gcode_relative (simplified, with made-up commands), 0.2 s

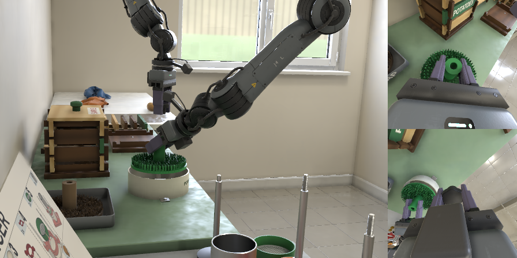R 181 -212 1013, 0 0 -100, -60 -80 0, 42. L 228 -36 939, 45 -67 -59, -83 -55 0, 34. Base. Camera 450 1147 1231, -26 -95 -20, -97 26 4

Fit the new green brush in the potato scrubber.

T1 G91 G1 X0.0 Y0.0 Z0.0 A0.0 B0.0 C0.0 S32.2
T2 G91 G1 X-0.3 Y0.3 Z-28.2 A0.0 B0.0 C0.0 S19.9
